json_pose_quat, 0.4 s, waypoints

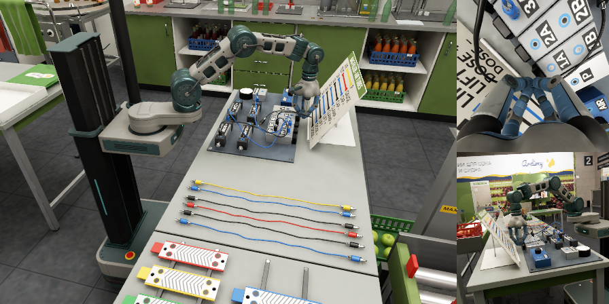R 687 209 910, 1 0 -100, -5 100 0, 5, tips 0 -12 159, 12 0 159, 0 12 159, -10 0 160. Base. Camera 572 -1043 1584, -14 80 -59, 99 17 -1
{"arm": {"position": [0.687, 0.209, 0.910], "rotation": [0.003, -0.027, 1.000, 0.000], "gripper": 0.005, "thumb": [0.000, -0.012, 0.159], "index": [0.012, 0.000, 0.159], "middle": [0.000, 0.012, 0.159], "ring": [-0.010, 0.000, 0.160]}, "base": [0.000, 0.000, 0.000]}

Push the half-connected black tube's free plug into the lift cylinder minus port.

{"arm": {"position": [0.680, 0.207, 0.946], "rotation": [0.002, -0.049, 0.999, 0.000], "gripper": 0.000, "thumb": [0.000, -0.003, 0.155], "index": [0.001, 0.000, 0.154], "middle": [0.000, 0.001, 0.153], "ring": [0.002, 0.000, 0.153]}}
